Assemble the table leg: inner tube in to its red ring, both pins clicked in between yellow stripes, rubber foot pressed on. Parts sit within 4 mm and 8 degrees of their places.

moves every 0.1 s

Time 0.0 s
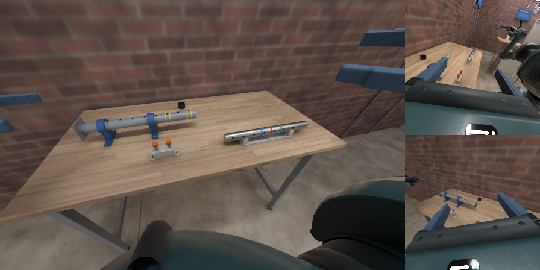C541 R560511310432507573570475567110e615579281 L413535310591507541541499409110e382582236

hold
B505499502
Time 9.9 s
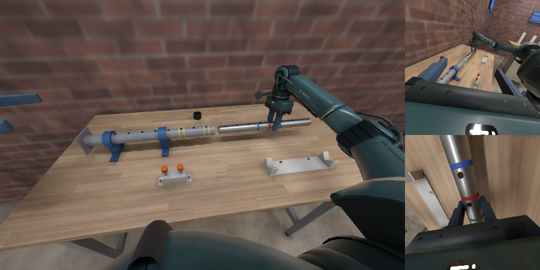C541 R579594370503599484487517598035e601557310 L413535310591507541541499409110e382582235

R486497498500500501500e499496502
R486498498e500494501
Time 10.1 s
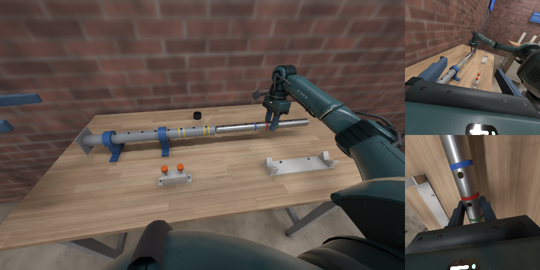C541 R576594370503599484487516598035e601557310 L413535310591507541541499409110e382582235

R484497498e499495501
R478498497e497494503
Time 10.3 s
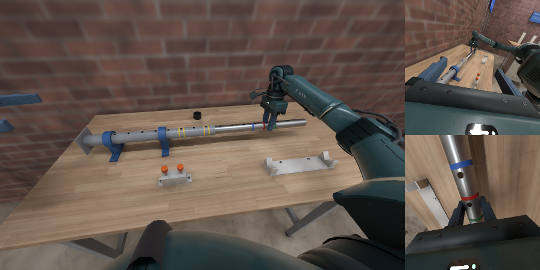C541 R573593369503599484487516598035e601556310 L413535310591507541541499409110e382582235

R470498496e493493507
R464498495e491492508
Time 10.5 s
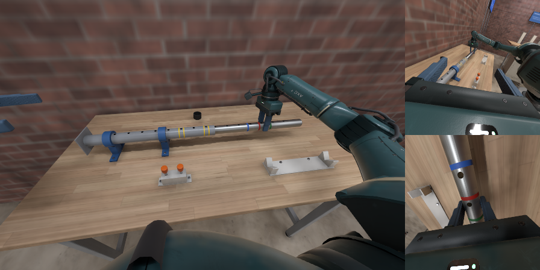C541 R566593369503599484487516598035e599554312 L413535310591507541541499409110e382582235

R461498494e490489509
R460498494500500502500e489489509
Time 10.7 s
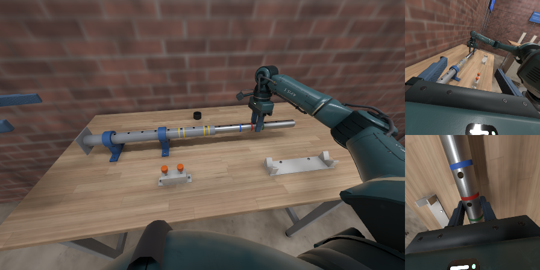C541 R558593367503599484487516598035e597552314 L413535310591507541541499409110e382582235

R461498495e485492511
R461498495e482493512
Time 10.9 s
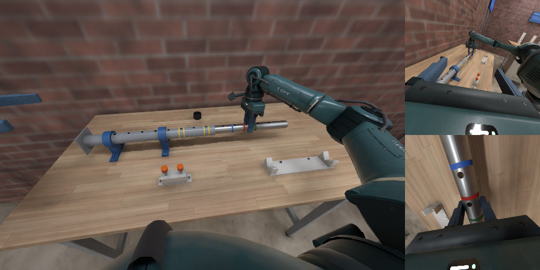C541 R549593366502599484487516598035e594550316 L413535310591507541541499409110e382582235

R461498494e481497511
R461498494e479499511
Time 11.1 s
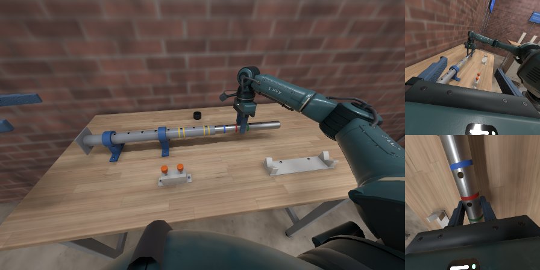C541 R541593365502599484487516598035e590549318 L413535310591507541541499409110e382582235

R461498495e477499511
R462498495
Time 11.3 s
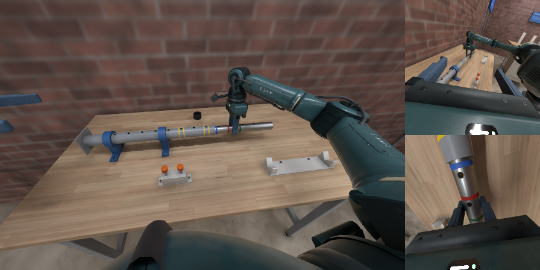C541 R532594364502599484487516598035e585549320 L413535310591507541541499409110e382582235

R469497496
R478498497499500500500
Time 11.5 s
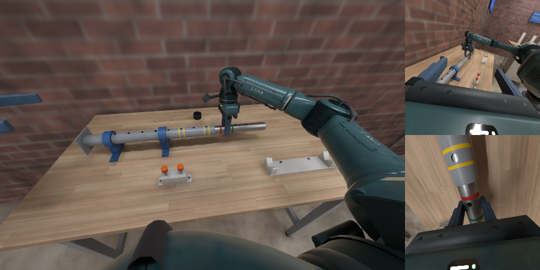C541 R525593363502599485487515598035e581549322 L413535310591507541541499409110e382582235

R486498498
R492498499500500501500
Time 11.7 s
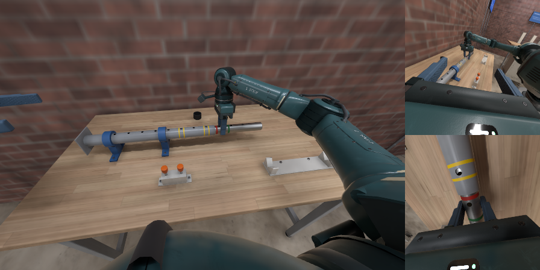C541 R522593363503599484487516598035e578549323 L413535310591507541541499409110e382582235

hold
hold
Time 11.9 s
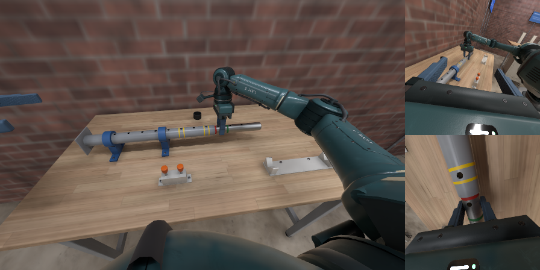C541 R521593363502599484487516598035e577549323 L413535310591507541541499409110e382582235

hold
R500500499500500500514
R500500499500500500512
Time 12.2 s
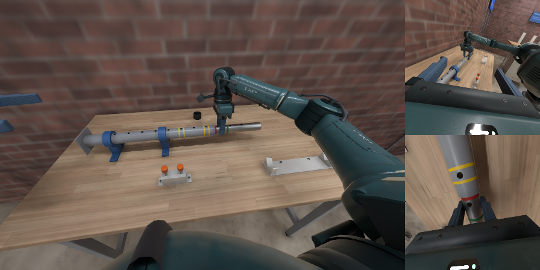C541 R521593362503599484487516598037e577550323 L413535310591507541541499409110e382582235

hold
hold
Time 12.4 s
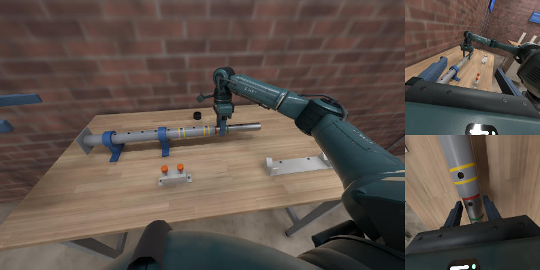C541 R521593363502599484487516598047e577549323 L413535310591507541541499409110e382583236

R500494501
R500482503e500482501
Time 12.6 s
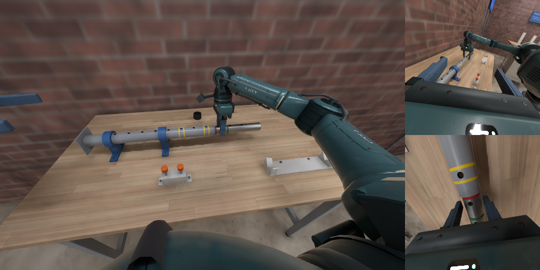C541 R521592363502599484487516598047e577549323 L413535310591507541541499409110e382582235

R495475496501502503500e504476501
R487476483503507506500
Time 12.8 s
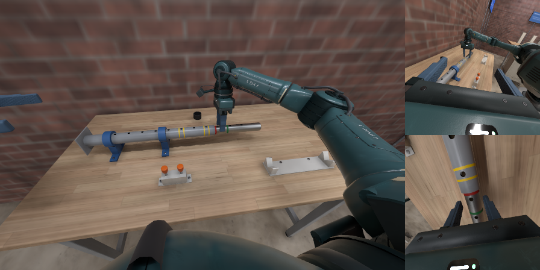C541 R520587362500599485488515598047e578544323 L413535310591507541541499409110e382583235

R481484471504510509496
R478492464504511512500
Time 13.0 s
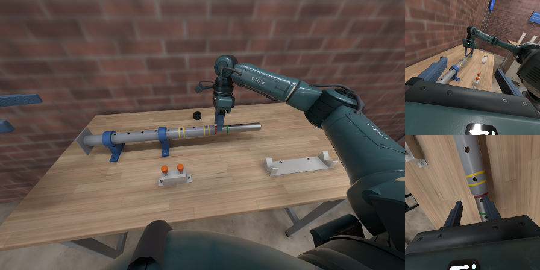C541 R516583356493599489495511599044e582543322 L413535310591507541541499409110e382583235

R477498460504512513500
R476500459504512513500
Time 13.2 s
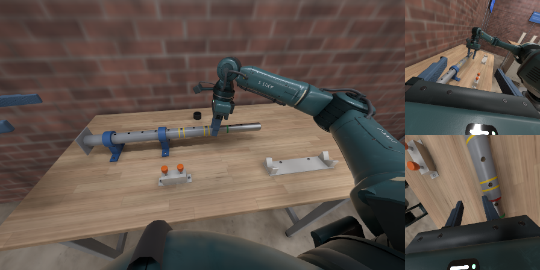C541 R511582348482598493502507600043e587545320 L413535310591507541541499409110e382583235

R475500460505512513497
R476500460505512513500
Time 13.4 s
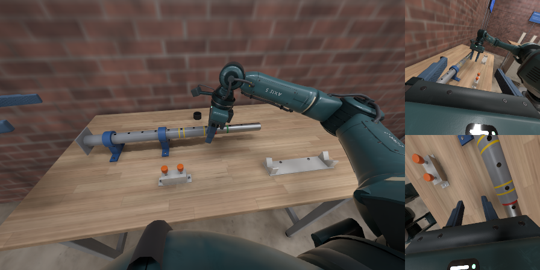C541 R505582339473596500511503599040e591547318 L413535310591507541541499409110e382583235

R477501460504512513500
R477500460504512513500
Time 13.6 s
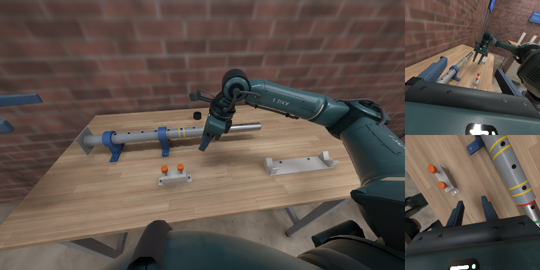C541 R500582330464593506520501598040e593548316 L413535310591507541541499409110e382583235

R476500461505512513496
R476501463505512512500
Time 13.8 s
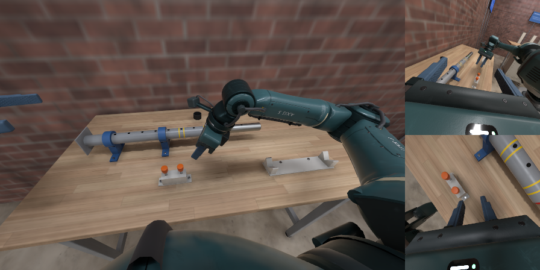C541 R495582322455588514529499596036e593550316 L413535310591507541541499409110e382583235

R478506471503509510500
R482511485501505506500
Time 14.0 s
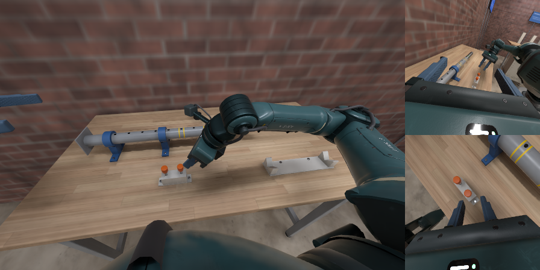C541 R490583315450584520536499593036e591552318 L413535310591507541541499409110e382583236

R488513496500503503500
R493508500500501501500
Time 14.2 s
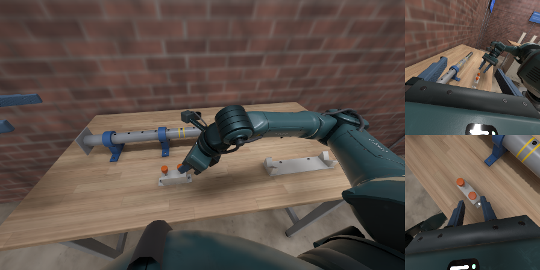C541 R487586314448583522538500592036e588555318 L413535310591507541541499409110e382583235

R498504500
hold
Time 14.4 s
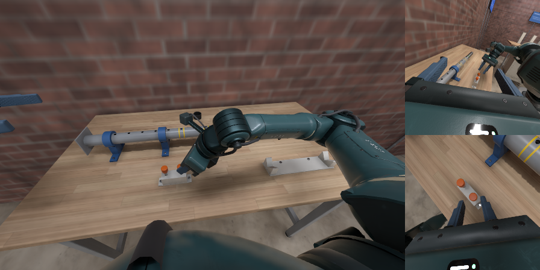C541 R487587314448583521538500593036e587555318 L413535310591507541541499409110e382583235

hold
hold
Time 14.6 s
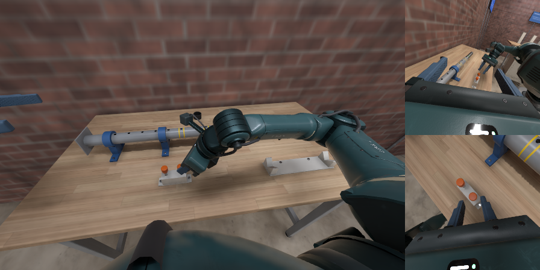C541 R487587314448583521538500593036e588555318 L413535310591507541541499409110e382583235

R496505502501500500497
R492511504501500500496
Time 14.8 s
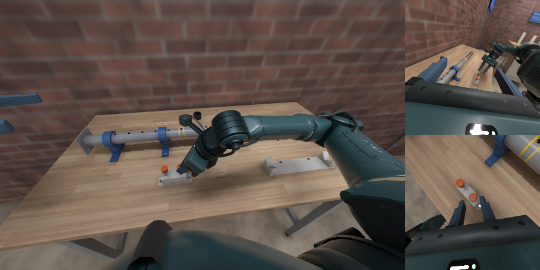C541 R485589314448583522538499593032e587556319 L413535310591507541541499409110e382583235

R491513505
R492512504
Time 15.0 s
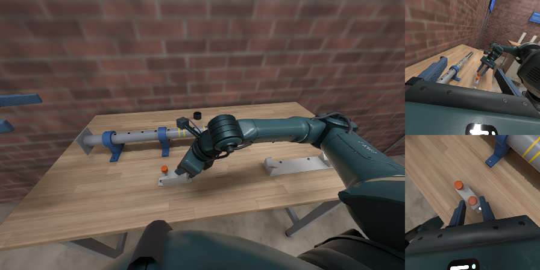C541 R484592315448583522538499593032e585558319 L413535310591507541541499409110e382583235

R495507502
hold
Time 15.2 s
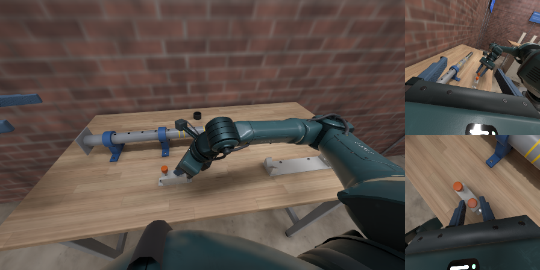C541 R483593316448583522538499593032e584559319 L413535310591507541541499409110e382583235

R500500500
R500500500500500499468
hold
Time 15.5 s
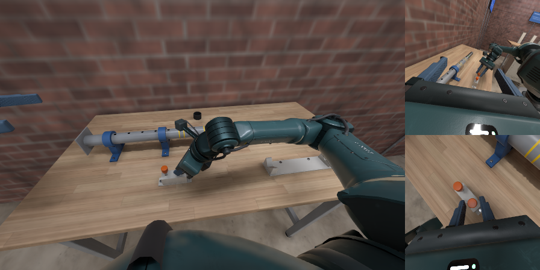C541 R483593316449583522538499593028e584559319 L413535310591507541541499409110e382583235

hold
hold
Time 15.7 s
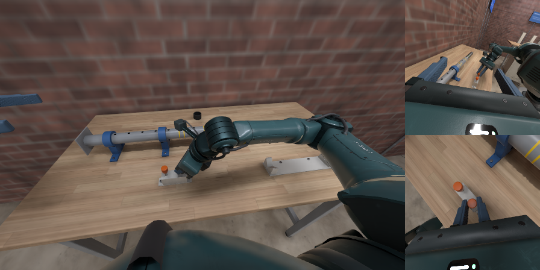C541 R483593316449583522538499593020e584559319 L413535310591507541541499409110e382583235

hold
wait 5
R500485500
